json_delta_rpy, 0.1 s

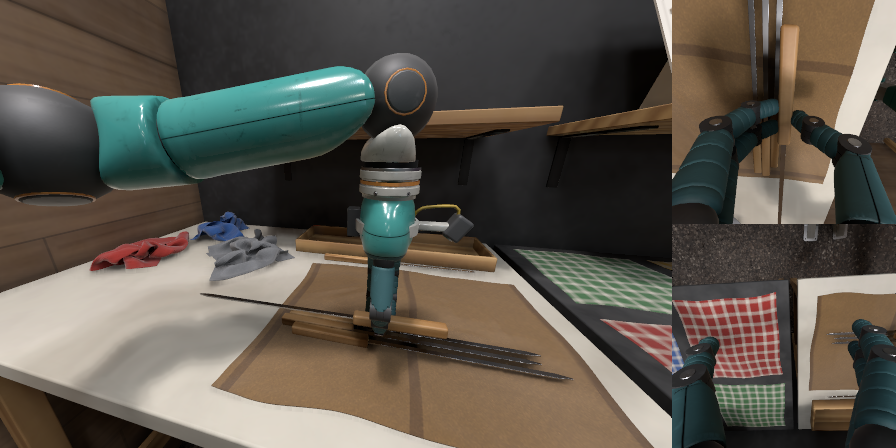R 355 -301 204, 0 0 -100, 1 100 0, 126, tips 0 -75 146, 12 74 147, -12 74 147. L 437 22 63, 1 0 -100, -100 0 -1, 9, tips 0 14 145, 12 -12 146, -12 -11 146. Base. Head 13 17. Camera 199 21 248, 93 22 -29, 23 -97 0

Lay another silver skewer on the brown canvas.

{"left": {"position": {"x": 2.5, "y": -19.9, "z": 0.5}, "grip": 0.00}}
